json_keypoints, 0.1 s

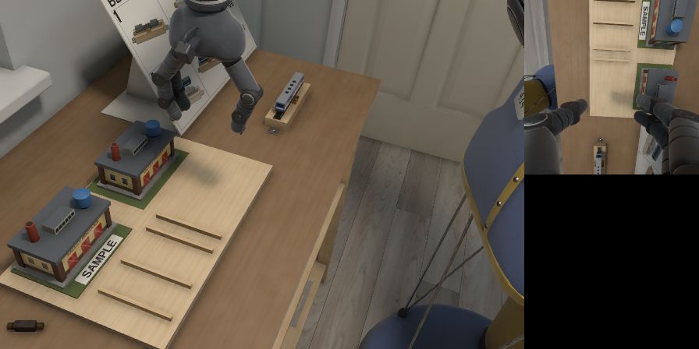R 655 4 190, 0 0 -100, 95 -32 0, 79, tips 0 -52 176, 15 50 178, -15 50 178. Camera 562 670 667, 0 -74 -67, -100 -6 6
{"arm": {"points": [655.3, 3.4, 309.7, 608.2, 19.6, 189.7, 702.4, -12.4, 189.7], "thumb": [0.0, -51.7, 176.4], "index": [15.2, 50.2, 178.0], "middle": [-15.2, 50.3, 178.0]}}

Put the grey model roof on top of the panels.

{"arm": {"points": [651.6, 4.6, 311.4, 603.5, 21.1, 191.7, 698.7, -11.3, 191.2], "thumb": [0.0, -52.0, 176.4], "index": [15.2, 50.8, 177.9], "middle": [-15.2, 49.9, 177.9]}}
